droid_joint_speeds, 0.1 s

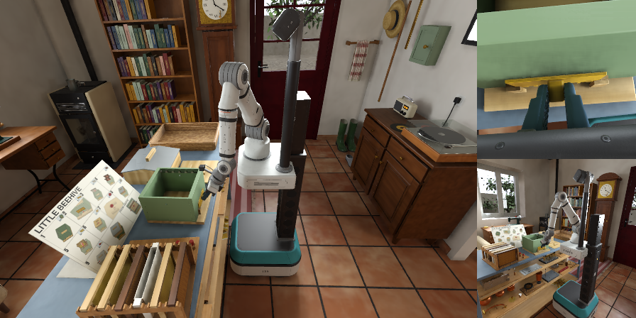R joints -64 30 140 -98 30 -19, 327 298 897, 55 -2 -84, -4 -100 0, 17. Torso joints 545. Base. Camera 106 1107 1647, 5 -83 -55, -100 -3 -4

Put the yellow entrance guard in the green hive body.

[0.02, 0.06, 0.01, -0.14, 0.01, 0.14, 1.00, 0.000, 0.000, 0.000, 0.00]
